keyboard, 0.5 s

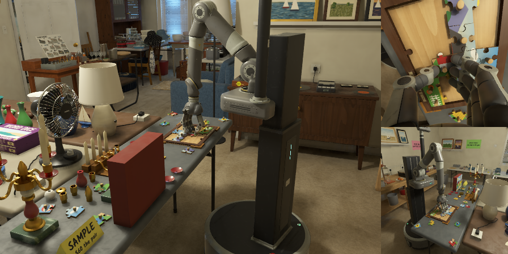R 6 684 1849, -2 100 0, -79 -2 61, 23, tips 0 -24 175, 30 22 178, 0 22 178, -30 22 178. Base. Camera 722, -1 34 94, 100 2 0

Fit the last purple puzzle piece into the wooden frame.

> a1 r16 s5 q2
